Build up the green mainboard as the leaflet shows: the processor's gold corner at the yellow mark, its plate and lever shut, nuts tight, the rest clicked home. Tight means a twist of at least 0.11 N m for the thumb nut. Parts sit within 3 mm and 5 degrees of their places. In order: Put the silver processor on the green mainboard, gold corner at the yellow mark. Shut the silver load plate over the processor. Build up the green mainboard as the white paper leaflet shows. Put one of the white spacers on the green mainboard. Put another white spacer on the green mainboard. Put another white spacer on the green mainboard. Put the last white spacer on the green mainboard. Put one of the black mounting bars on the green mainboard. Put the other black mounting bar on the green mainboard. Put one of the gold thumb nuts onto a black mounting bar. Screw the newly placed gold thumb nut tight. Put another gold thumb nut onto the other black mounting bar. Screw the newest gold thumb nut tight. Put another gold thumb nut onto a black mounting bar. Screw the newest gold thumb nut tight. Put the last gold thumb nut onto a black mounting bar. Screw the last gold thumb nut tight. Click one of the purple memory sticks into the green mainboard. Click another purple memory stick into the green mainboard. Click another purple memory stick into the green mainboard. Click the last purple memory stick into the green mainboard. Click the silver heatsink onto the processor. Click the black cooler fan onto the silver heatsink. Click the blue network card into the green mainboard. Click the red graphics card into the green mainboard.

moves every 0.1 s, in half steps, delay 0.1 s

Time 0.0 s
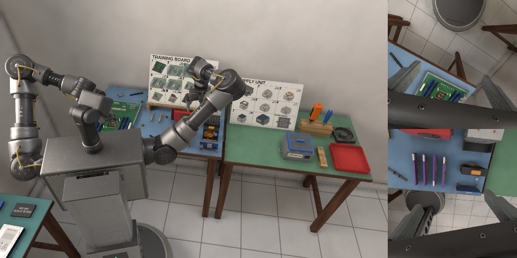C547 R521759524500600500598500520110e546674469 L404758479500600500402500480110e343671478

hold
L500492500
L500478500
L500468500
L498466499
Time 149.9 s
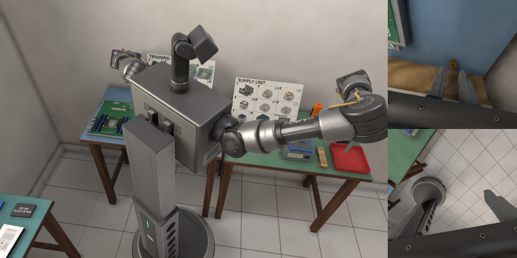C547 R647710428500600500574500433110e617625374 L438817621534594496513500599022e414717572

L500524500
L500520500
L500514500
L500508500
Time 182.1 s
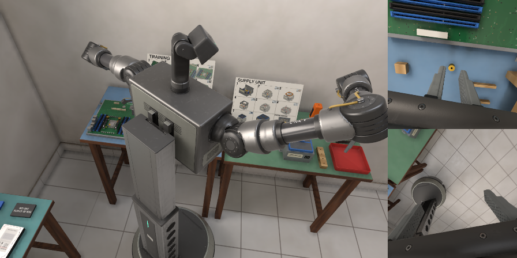C547 R647710428500600500574500433110e617625374 L435812554500600500519500598025e386701557

L507518499500490500500
L501516498
L499510497
L498504499
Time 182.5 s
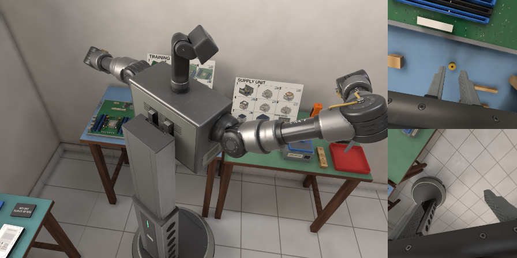C547 R647710428500600500574500433110e617625374 L437816554500600500513500599025e387707557

hold
hold
L500512500
L500522500
L500526500
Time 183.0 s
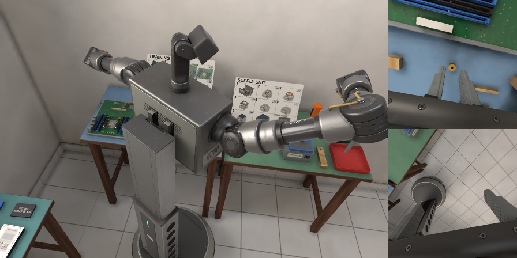C547 R647710428500600500574500433110e617625374 L436817554500600500513500599025e387708556

L500524500
L500520500
L500514500
L502508501
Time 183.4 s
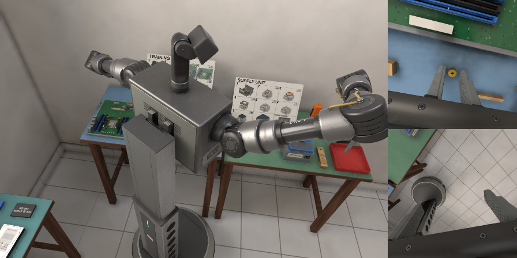C547 R647710428500600500574500433110e617625374 L436823554500600500513500599025e388713555

hold
hold
L500500500500500500475
hold
hold
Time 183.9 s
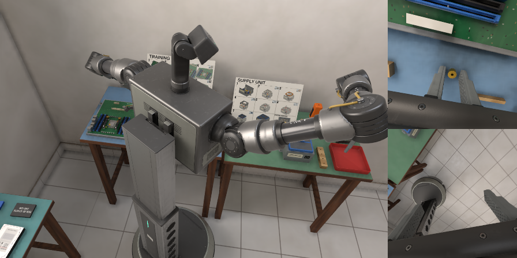C547 R647710428500600500574500433110e617625374 L437824554500600500513500599025e388714555

hold
hold
hold
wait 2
L500484500
